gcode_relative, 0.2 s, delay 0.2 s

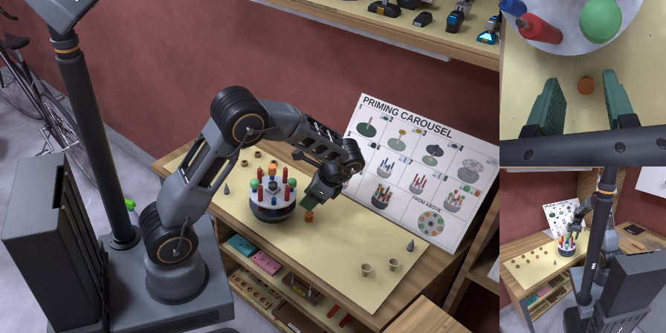R 447 113 92, -36 26 -89, 60 80 0, 42. Base. Camera 79 -675 922, 19 74 -64, 97 -26 -2

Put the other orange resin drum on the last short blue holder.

G91 G1 X0.2 Y-0.3 Z-3.8
